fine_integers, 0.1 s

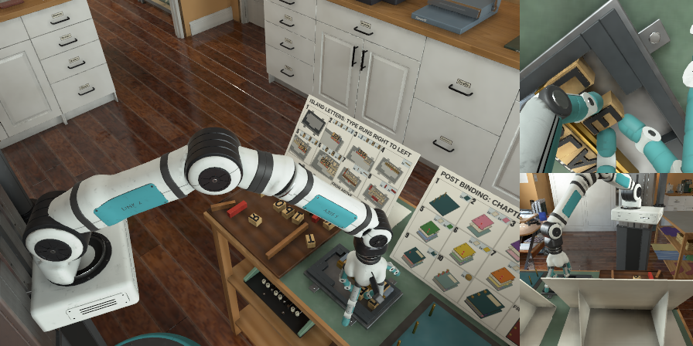R 697 -159 38, 0 0 -100, -38 92 0, 22, tips 0 -18 147, 104 -34 137, 11 16 147, -11 16 147, -104 -34 136. Base. Camera 288 -684 1057, 21 70 -68, 94 -33 -5
69699,-15934,3815,6121,-30793,-39,2211,0,-1834,14724,10363,-3350,13720,1130,1551,14671,-1145,1596,14683,-10402,-3415,13581,0,0,0

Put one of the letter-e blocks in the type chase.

69688,-15939,3816,6117,-30792,-42,2104,0,-1835,14724,10375,-3354,13663,1130,1550,14670,-1146,1545,14632,-10407,-3426,13573,-2,5,-1
